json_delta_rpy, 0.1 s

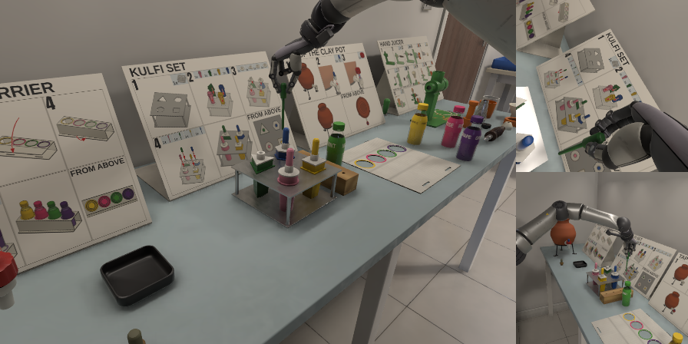R 544 -469 218, 1 0 -100, 100 -10 1, 6, tips 13 29 104, 20 49 105, 5 48 105, -9 35 48. Base. Camera 382 286 399, 25 -85 -46, -96 -29 2

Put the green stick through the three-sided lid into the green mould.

{"arm": {"position": {"x": 0.0, "y": 22.7, "z": 5.7}, "rotation": {"roll": 0.2, "pitch": -0.3, "yaw": 3.2}, "grip": 0.00}}
